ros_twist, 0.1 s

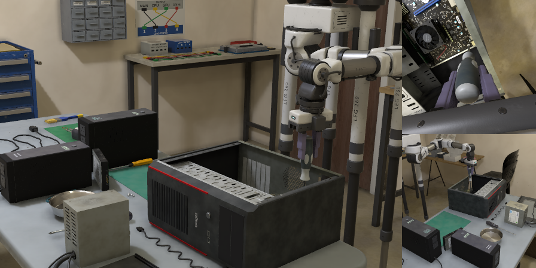R 594 312 232, 1 -1 -100, -96 27 -1, 31. Base. Camera 1837 1256 731, -64 -71 -28, -75 67 1

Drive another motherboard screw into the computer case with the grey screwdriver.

twist: {linear: {x: 0.010, y: -0.003, z: 0.000}, angular: {x: 0.05, y: -0.02, z: -2.22}}
gripper: {position: 0.022}
cmd_vel: {linear: {x: 0.000, y: 0.000}, angular: {z: 0.00}}
